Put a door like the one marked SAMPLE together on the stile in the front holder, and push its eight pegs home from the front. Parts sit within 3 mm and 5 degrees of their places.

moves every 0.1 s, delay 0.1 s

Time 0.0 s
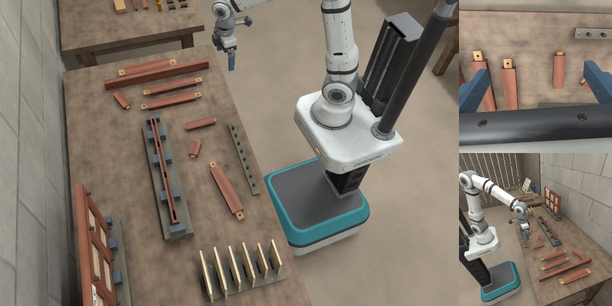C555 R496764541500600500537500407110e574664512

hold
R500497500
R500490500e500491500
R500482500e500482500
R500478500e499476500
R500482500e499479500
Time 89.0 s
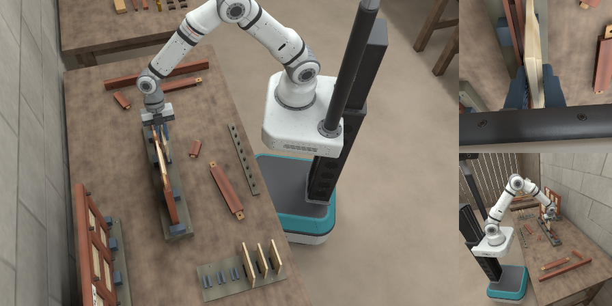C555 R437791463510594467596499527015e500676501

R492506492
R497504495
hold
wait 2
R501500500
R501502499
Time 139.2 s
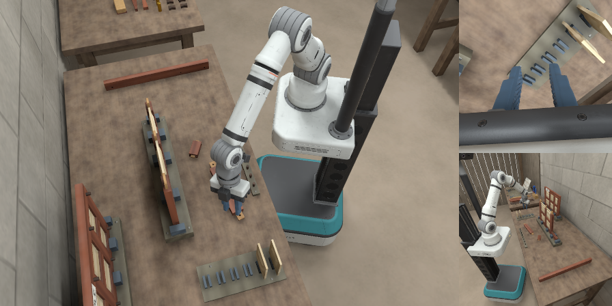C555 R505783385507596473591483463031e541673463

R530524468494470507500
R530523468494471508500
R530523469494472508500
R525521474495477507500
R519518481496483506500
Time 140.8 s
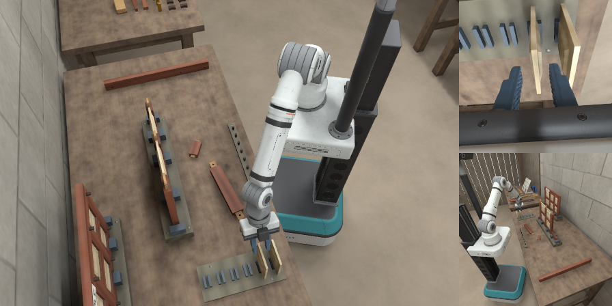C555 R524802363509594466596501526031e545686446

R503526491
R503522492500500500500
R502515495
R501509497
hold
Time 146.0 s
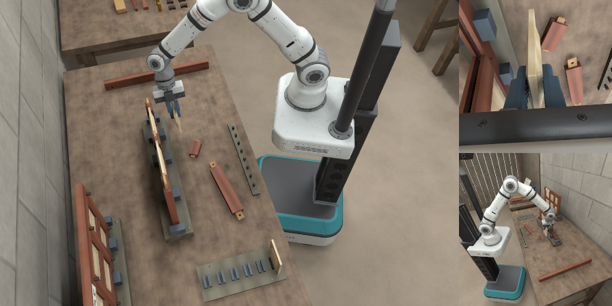C555 R443790493514594468597494524015e506678515

R457504500499498505500
R470506492
R481507490
R492506492
R497504496
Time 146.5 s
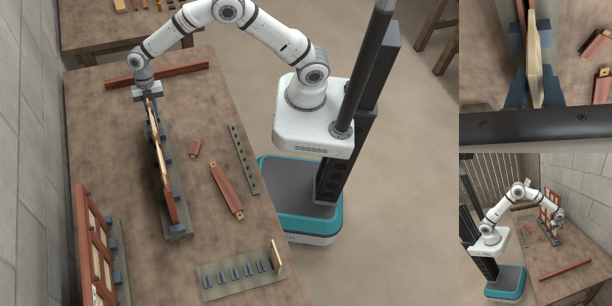C555 R426793492509594467597500526015e498686514

R500502498
hold
hold
hold
R500500500500499500500
R501501500499499501500
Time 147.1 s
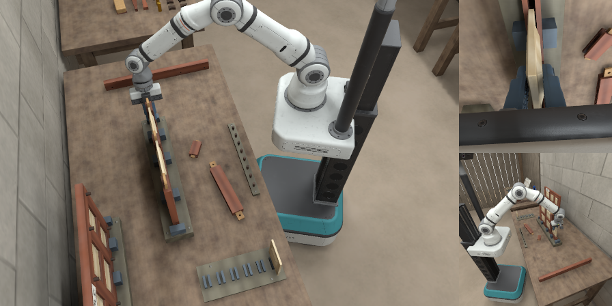C555 R426794492509594467596500526015e498686514

R501502499
R501503499
R501504499
R502504497
R500500500
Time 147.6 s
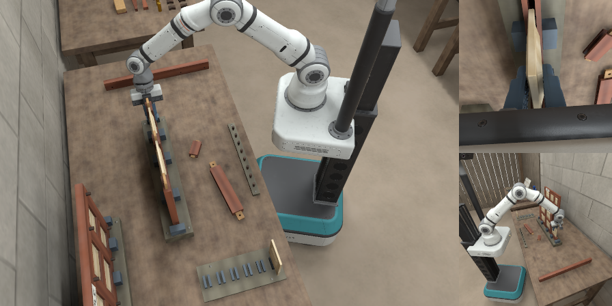C555 R427795491508594467596501527015e497687514

hold
hold
hold
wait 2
R500501501
R500502501
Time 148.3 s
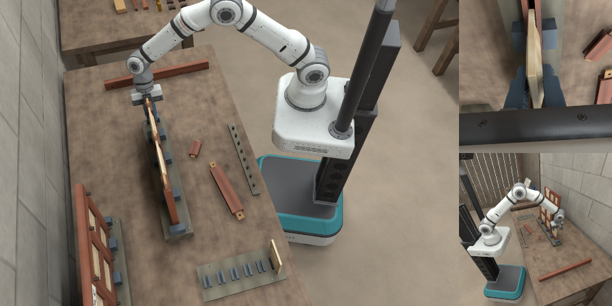C555 R426795491509594466596501527015e497687514

R500502501
hold
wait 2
R500500499
R500501497
R501501495
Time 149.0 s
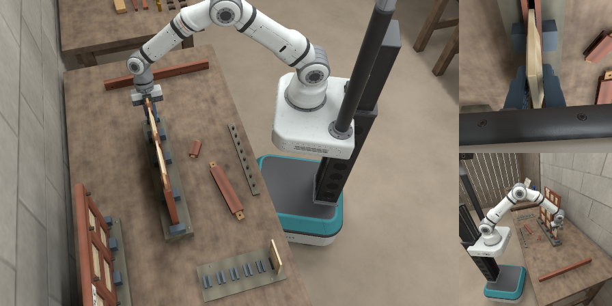C555 R426796491509594467596501527015e497687514

R501502494
R502502494
R502502494
R501503496
R501503498
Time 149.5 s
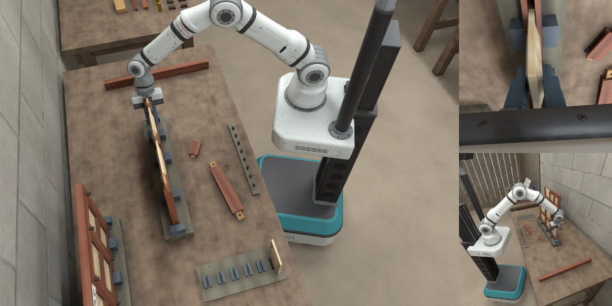C555 R427797489509594466596501527015e497687513

R500503500
R500500500
hold
hold
hold
hold
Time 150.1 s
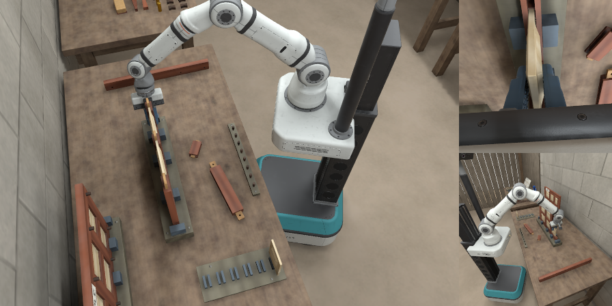C555 R427797488508594467596501527015e497687513

hold
R500500500500500500513
hold
hold
hold
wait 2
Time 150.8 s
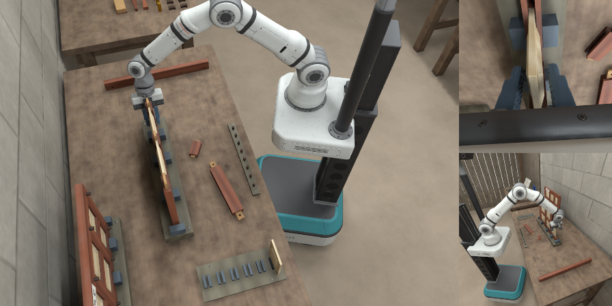C555 R427797488508594467596501527028e497687512

R500496502
R499489504
R499476507500501500500
R499464509501503500500
R501455508502508499532
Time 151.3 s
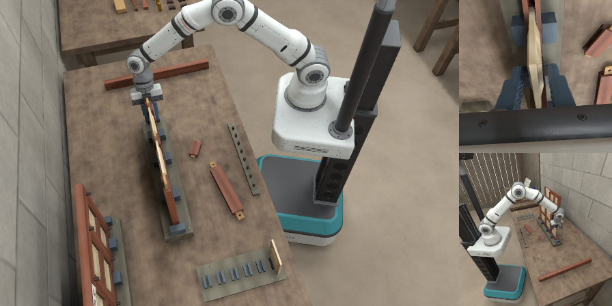C555 R427789491508594467597501525028e500683514

R505453502503515499500
R509454496503521499500
R513457491503525500500
R514458488503527500500
R513458487502528501500
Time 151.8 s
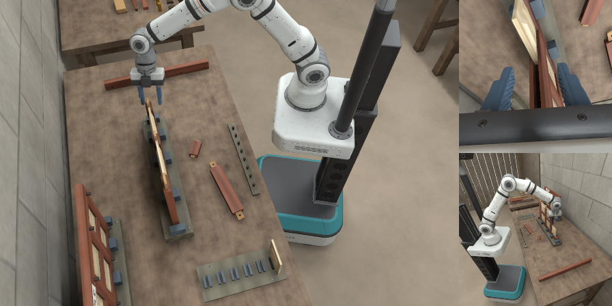C555 R431766489497596471599500489059e516669513

R513458487500528502500
R513458488499528502500
R513458488497528502500
R513459487496528503500
R514467487495527502500
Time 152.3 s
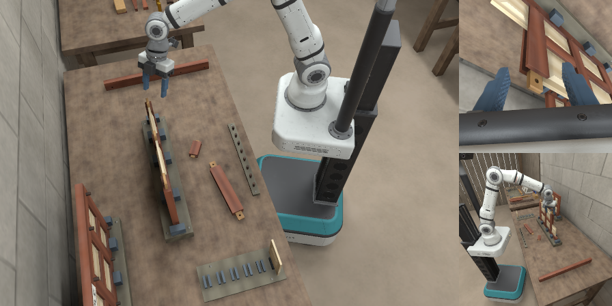C555 R438745483479594474582502443060e536658511

R517480485495526499500
R519499484495526495500
R521517482496526492500
R523528482496525490500
R524533482496525489500
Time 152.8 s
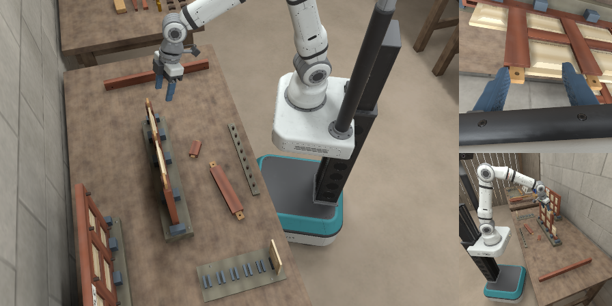C555 R448746474476594477548491413060e545656510

R524535482497525489500
R525536481498525490500
R525536481499524490500
R525535481499524490500
R525535482499524491500
